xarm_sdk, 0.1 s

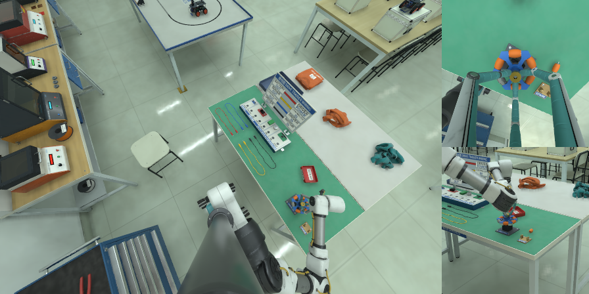R 494 -209 109, 0 0 -100, 3 -100 0, 22, tips 0 -16 198, 14 10 199, -16 9 199. Base. Camera 3 41 1184, 16 33 -93, 89 -46 0
arm.set_servo_cartesian([494.0, -208.7, 109.4, -180.0, 0.0, 1.6])
arm.set_gripper_position(105)
arm.move_thumb(0.0, -16.4, 198.2)
arm.move_index(14.1, 9.6, 198.6)
arm.move_middle(-15.9, 9.1, 198.8)
base.move(0.0, 0.0, 0.0)

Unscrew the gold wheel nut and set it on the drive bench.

arm.set_servo_cartesian([493.8, -208.1, 110.1, -179.9, 0.1, 34.3])
arm.set_gripper_position(32)
arm.move_thumb(0.0, -7.0, 195.4)
arm.move_index(0.0, -0.4, 192.8)
arm.move_middle(0.4, -0.3, 192.7)
base.move(0.0, 0.2, 0.0)
